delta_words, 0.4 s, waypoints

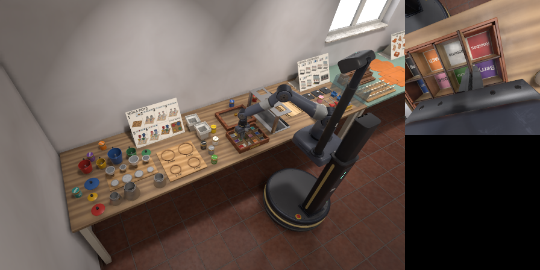R 340 1443 1376, 8 98 -16, -89 0 -46, 5. Base. Camera 1510, 1 72 70, 100 -1 0

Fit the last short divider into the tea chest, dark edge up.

R down 11 tipaway 1 tipleft 1 close 5 B500500500
